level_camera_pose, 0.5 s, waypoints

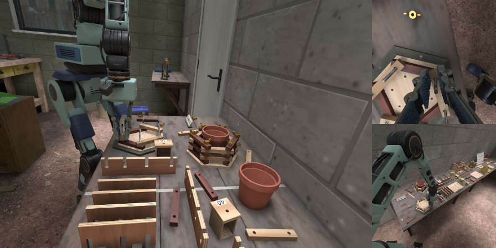R -192 283 559, 0 100 0, -99 0 -14, 16. Base. Camera 334, 3 38 92, 100 -8 0
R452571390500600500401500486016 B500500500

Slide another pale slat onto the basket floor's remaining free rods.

R452572390500600500401500486009
